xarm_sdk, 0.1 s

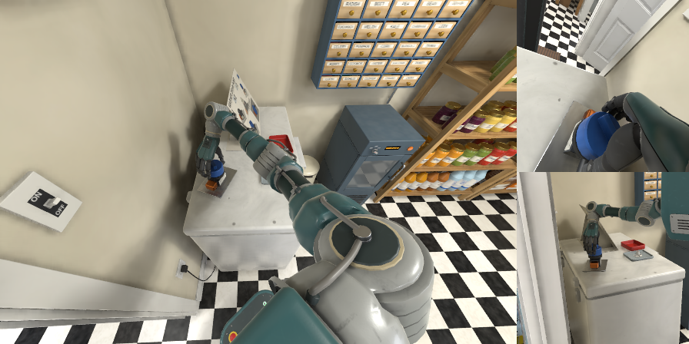R 603 -222 98, 0 -1 -100, -41 91 -1, 88, tips 15 -5 124, 21 98 126, 4 98 126, -12 98 122, -27 99 105. Base. Head -40 50. Camera 114 -53 651, 49 -41 -77, -64 -77 0
arm.set_servo_cartesian([603.3, -222.2, 97.6, -179.4, -0.2, -155.6])
arm.set_gripper_position(778)
arm.move_thumb(15.1, -4.9, 124.4)
arm.move_index(20.9, 98.0, 125.5)
arm.move_middle(3.9, 98.1, 125.5)
arm.move_ring(-12.3, 98.5, 121.7)
arm.move_little(-27.5, 98.6, 105.3)
base.move(0.0, 0.0, 0.0)
head.move(-40.0, 50.2)

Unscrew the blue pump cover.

arm.set_servo_cartesian([603.5, -222.0, 97.8, -179.5, -0.2, -156.6])
arm.set_gripper_position(775)
arm.move_thumb(15.1, -3.9, 124.4)
arm.move_index(20.9, 97.2, 125.3)
arm.move_middle(4.5, 98.4, 125.6)
arm.move_ring(-12.2, 98.7, 121.7)
arm.move_little(-27.1, 98.3, 105.4)
base.move(0.0, 0.1, 0.0)
